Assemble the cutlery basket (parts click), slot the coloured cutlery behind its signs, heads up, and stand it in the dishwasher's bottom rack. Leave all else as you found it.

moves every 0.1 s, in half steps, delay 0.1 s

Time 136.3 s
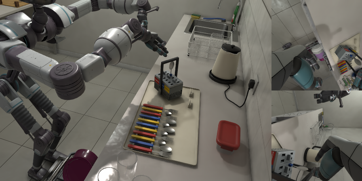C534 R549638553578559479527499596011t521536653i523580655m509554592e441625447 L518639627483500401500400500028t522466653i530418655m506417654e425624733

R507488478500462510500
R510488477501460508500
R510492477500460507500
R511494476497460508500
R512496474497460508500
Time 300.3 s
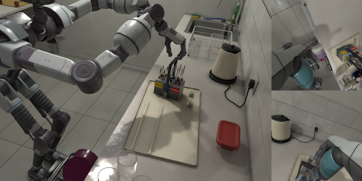C534 R560636541511598518588499453024t521536654i530580655m506580654e456635472 L518639627483500401500400500028t522466653i530418655m506417654e425624733

R500536500
R500526500
hold
R499504502
hold
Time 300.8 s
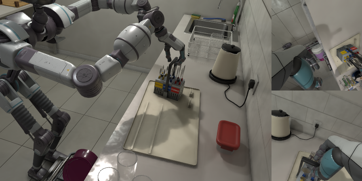C534 R560644541510598518588500452024t521536654i530580655m506580654e455640472 L518639627483500401500400500028t522466653i530418655m506417654e425624733

Rt500505500i500496500m500497500
Rt500506500i500494500m500495500
Rt500506500i500494500
Rt500506500i500494500m500495500
Rt500505500i500494500m500495500
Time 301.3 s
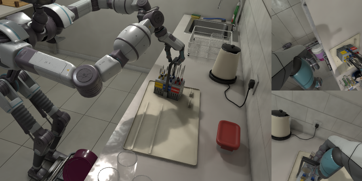C534 R560644541510598518588500452014t521541654i530575655m506576654e455640472 L518639627483500401500400500028t522466653i530418655m506417654e425624733

R500500500t500501500i500498500m500499500
Rt501512496i500491497m500497498
Rt503524490i500484493m500493496
Rt504533486i499478490m500490495
Rt504531487
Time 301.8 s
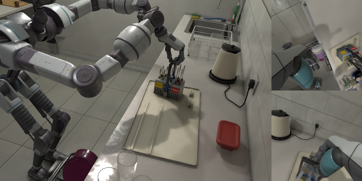C534 R560644541510598518588500452009t521544653i530573655m506574654e455640472 L518639627483500401500400500028t522466653i530418655m506417654e425624733

Rt504531487i499478491m501490496
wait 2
R500494500
R500488500
R500474500
R498458499e503470502
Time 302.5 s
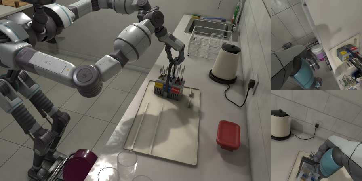C534 R560644541509598518588500452008t521544653i530572655m507573654e455640472 L518639627483500401500400500028t522466653i530418655m506417654e425624733

R497440500e503458502
R497430500
R497450500
hold
hold
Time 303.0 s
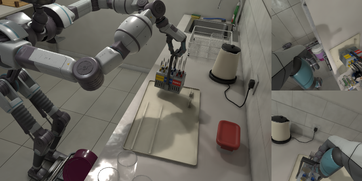C534 R560631542510598518588500453008t521544653i530572655m507574654e457631473 L518639627483500401500400500028t522466653i530418655m506417654e425624733

hold
hold
hold
hold
hold
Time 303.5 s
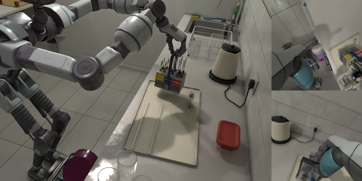C534 R560631541509598518588500452008t521544653i530572655m507574654e457631473 L518639627483500401500400500028t522466653i530418655m506417654e425624733

hold
hold
hold
hold
hold
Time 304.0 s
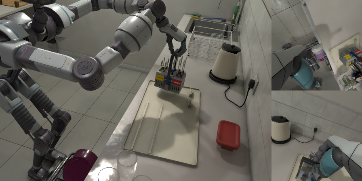C534 R560631541509598518588500452008t521544653i530572655m507574654e457631473 L518639627483500401500400500028t522466653i530418655m506417654e425624733

hold
B497498499
B488492495
B475484490
Rt505531487m500489495 B464476485
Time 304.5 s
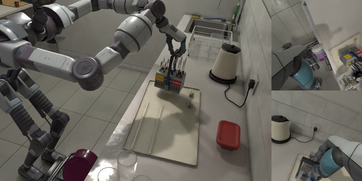C534 R559632540509598518588501452008t521544653i530572655m507574654e454631472 L518640626482500402500400500028t522466653i530418655m506417654e424624732

B456471481
B451468479
B451468480
B454471481
B461475484
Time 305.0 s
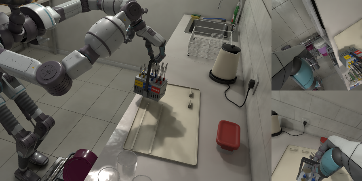C534 R528631519511598518584500446008t521544653i530572655m506573654e421631459 L493639608476500403500400500028t522466653i530418655m506417654e407624721

B471481488
B483489493
hold
hold
hold
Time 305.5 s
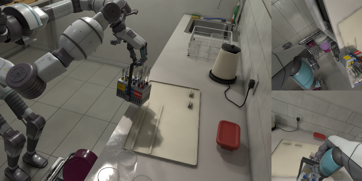C534 R509631509512598517582500443008t521544653i530572655m506573654e400631453 L477639599472500404500400500028t522466653i530418655m506417654e397624715

hold
hold
hold
hold
hold
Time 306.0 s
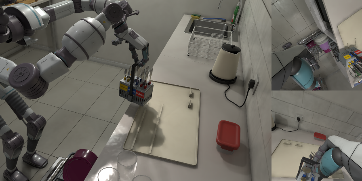C534 R511631509512598517582500443008t521544653i530572655m506573654e401631453 L479639599472500404500400500028t522466653i530418655m506417654e398624715

hold
hold
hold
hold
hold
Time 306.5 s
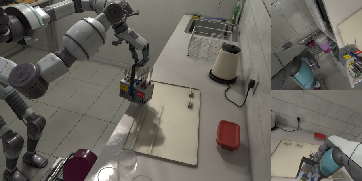C534 R511631510511598517582500443008t521544653i530572655m506573654e401631453 L479639599472500404500400500028t522466653i530418655m506417654e398624715

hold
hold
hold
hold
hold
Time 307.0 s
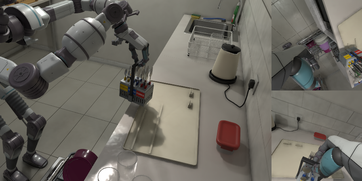C534 R511632510511598517582500443008t521544653i530572655m506573654e401631453 L479639599472500404500400500028t522466653i530418655m506417654e398624715

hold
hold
R478486496e489486481
R452478491e471466452
R421466482e454448429
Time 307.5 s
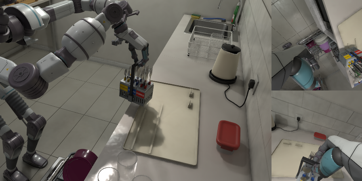C534 R510631509511598517582501443008t521544653i530572655m506573654e400631452 L479640600472500404500400500028t522466653i530418655m506417654e398624715

R400468476e448462427
R390476473e447488431
R388496472e446512433
R394520471e443530433
R399536470500498503500e440538436
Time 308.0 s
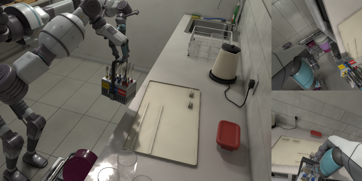C534 R486626504513598517582499443008t521544653i530572655m506573654e387625434 L479639599472500404500400500028t522466653i530418655m506417654e398624715

R405550470e440540444
R410562469499496504500e434546442
R418572469e433550449
R425580470500496503500e429554451
R433582469e424554451
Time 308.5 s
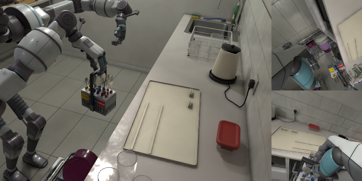C534 R462641496512598517583499445008t521544653i530572655m506573654e370637418 L479639599472500404500400500028t522466653i530418655m506417654e398624715

R436588466500496503500e420554456
R441586465500496503500e416552458
R444588465502494501500e411548462
R448588465502494501500e414558471
R454586465
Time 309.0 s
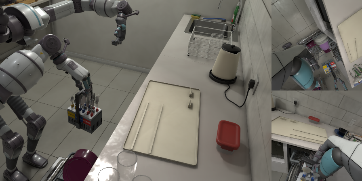C534 R446664487511598518585500448008t521544653i530572655m506573654e348651407 L479639599472500404500400500028t522466653i530418655m506417654e398624715

R457586464499496502500
R456588461500494500500
R455592460500492500500
R456594459500492500500e398520482
R456592459500492500500e401512484
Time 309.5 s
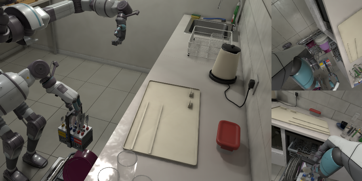C534 R434689478510598518588500453008t521544653i530572655m506573654e324663401 L479639599472500404500400500028t522466653i530418655m506417654e398624715

R458592460502492501500e404506487
R455592463502492501500e408506492
R455590463501492498500e411500494
R452592463501492498500e416498498
R452592463500492500500e424494500
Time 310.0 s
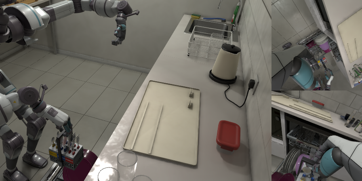C534 R422714467508598519591501460008t521544653i530572655m506573654e300666399 L479639599472500404500400500028t522466653i530418655m506417654e398624715

R460576470500494500500e442492500
R471556478500496500500e457496500
R484528488e477496500
R494506495e490498500
Re498496499
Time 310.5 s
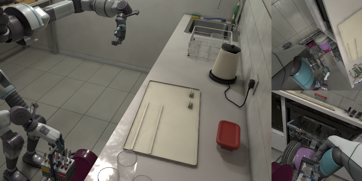C534 R413733461506598519593501464008t521544653i530572655m506573654e286665399 L479639599472500404500400500028t522466653i530418655m506417654e398624715

hold
hold
hold
hold
Rt506531487m500488494
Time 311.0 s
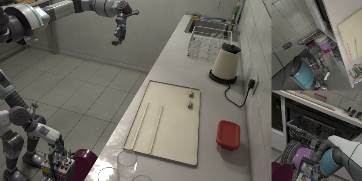C534 R413733460507598519593501464008t521544653i530572655m506573654e286665399 L479639599472500404500400500028t522466653i530418655m506417654e398624715

hold
hold
hold
R500496500
hold
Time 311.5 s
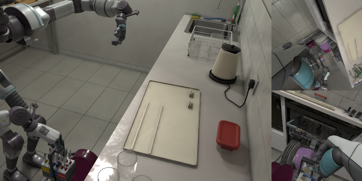C534 R413733460507598519593501464008t522544653i530572655m505573654e286665399 L479639599472500404500400500028t522466653i530418655m506417654e398624715

hold
hold
hold
hold
hold
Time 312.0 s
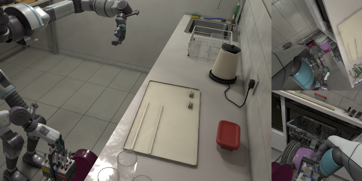C534 R413733460507598519593501464008t522544653i530572655m505573654e286665399 L479639599472500404500400500028t522466653i530418655m506417654e398624715

hold
hold
hold
R500512500501498498500
R500532503
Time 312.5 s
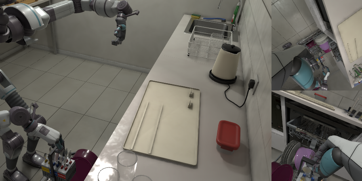C534 R413733460507598519593501464008t522544653i530572655m505573654e286665399 L479639599472500404500400500028t522466653i530418655m506417654e398624715

R501558506500496500500
R502576507500496500500
R504584505500496500500e509536512
R502586504e509534512
R502584501498498499500e507534513
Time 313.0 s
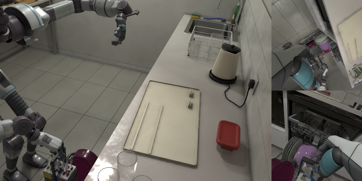C534 R413750461506598520594501467008t522544653i530572655m505573654e287672401 L479639599472500404500400500028t522466653i530418655m506417654e398624715

R499584502e505538516
R500582500e504540518
R500584500e505542519
R500586500e507540520
R499584502t504531487i499477490m501489495e509540522
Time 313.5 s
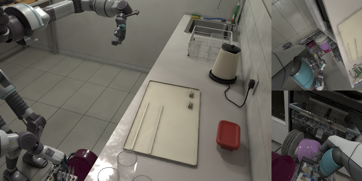C534 R414773461506598519595501468008t522544653i530572655m505573654e289682406 L479639599472500404500400500028t522466653i530418655m506417654e398624715

R500578500e506540522
R500572500e507538520
R500556500e507530518
R498542499e505522514
R500532500e503518512
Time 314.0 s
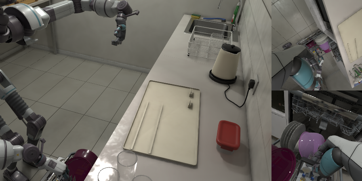C534 R414794462506598519595501468008t522544653i533571655m506573654e292692411 L479639599472500404500400500028t522466653i530418655m506417654e398624715

R500526500e503516510
R501518498e502510507
R500512500e501508506
R500504500e500502503
hold
